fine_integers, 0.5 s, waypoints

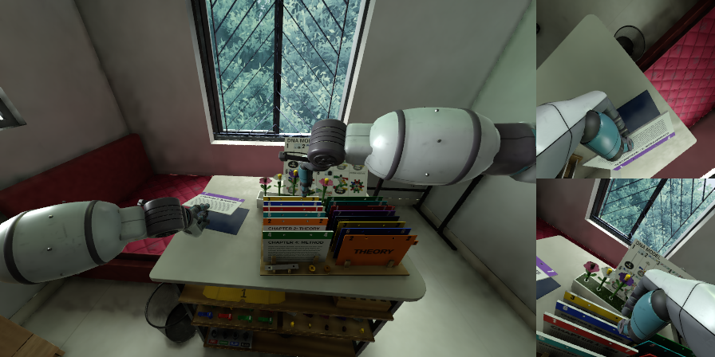R 752 -127 208, 4 0 -100, 99 -11 4, 1, tips 21 43 153, 24 74 155, 9 54 93. L 767 238 101, 96 -22 -18, 17 -8 98, 0, tips 24 -48 153, 25 -67 155, 9 -56 78. Base. Head 0 32. Camera 243 0 571, 85 0 -53, 0 -100 0
75219,-12702,20794,23203,20729,470,64,2145,4296,15320,2388,7351,15503,863,5449,9277,76696,23759,10084,14834,11282,9925,0,2380,-4821,15266,2472,-6661,15455,867,-5579,7840,0,0,0,-15,5590

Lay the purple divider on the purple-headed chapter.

71998,-26003,20503,24108,19075,781,28,2160,4322,15322,2353,7337,15498,865,5422,9209,76971,23665,7949,14812,11273,9953,0,2753,-6931,14433,2792,-4851,14718,868,-5543,7809,2,8,1,-25,5617
